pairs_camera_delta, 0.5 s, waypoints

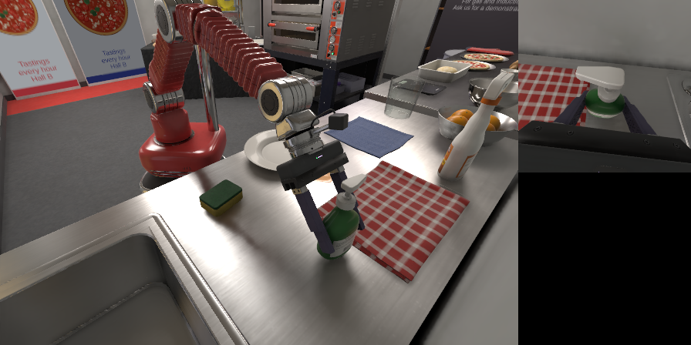R 155 115 458, 40 92 3, -81 37 -46, 77. Camera 433, -2 -81 -59

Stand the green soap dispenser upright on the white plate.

position x=-18 y=-98 z=+40 rotation rx=-0.4 ry=-3.7 rz=-2.9 grip=-10
